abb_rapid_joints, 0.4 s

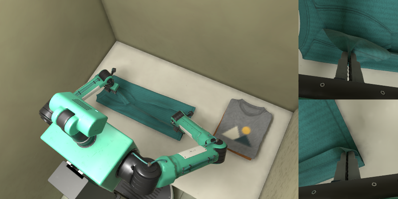R joints 53 25 -107 81 -124 57 -101, 480 -118 55, 0 0 -100, -12 -99 0, 2. L joints -2 34 -12 97 32 -86 20, 446 394 124, 2 0 -100, 10 -99 0, 4. Torso joints 923. Base. Camera 6 -495 1792, 28 35 -89, 58 -80 -13
T_ROB_R: MoveAbsJ [53.5,24.8,-106.8,81.0,-123.8,56.8,-101.5], vmax, fine, tool0;
T_ROB_R: g_MoveTo 2.1;
T_ROB_L: MoveAbsJ [-2.0,33.8,-11.6,96.9,32.3,-86.2,19.5], vmax, fine, tool0;
T_ROB_L: g_MoveTo 4.2;
Set_torso [923.1];
Set_base [0.0,0.0,0.0];

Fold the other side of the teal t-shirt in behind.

T_ROB_R: MoveAbsJ [54.1,27.2,-107.2,86.7,-125.6,58.6,-98.2], vmax, fine, tool0;
T_ROB_R: g_MoveTo 5.1;
T_ROB_L: MoveAbsJ [-7.8,36.1,-8.8,106.4,33.1,-88.6,22.6], vmax, fine, tool0;
T_ROB_L: g_MoveTo 5.7;
